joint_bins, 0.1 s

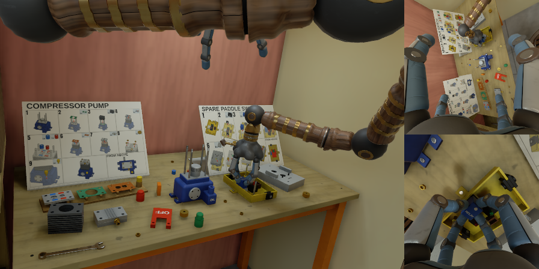R joints 62 37 -80 90 37 -94 123, 651 -346 54, 2 1 -100, -22 -98 -2, 25, tips 0 -22 175, 27 0 177, 0 22 175, -26 0 177. L joints 38 80 -61 132 -96 84 -78, 545 -33 606, 27 -56 -78, -96 -24 -16, 195, tips 0 110 179, 110 0 179, 0 -110 179, -110 0 179. Torso joints 618. Camera -85 634 601, 69 -66 -29, -66 -74 11

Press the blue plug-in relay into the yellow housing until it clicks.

128 128 128 128 128 128 128 13 128 128 128 128 128 128 128 128 128 128 128 128 128 128 128 128 128 128 128 255 128 128 128 128 128 128 128 128 128 128 128 128 128
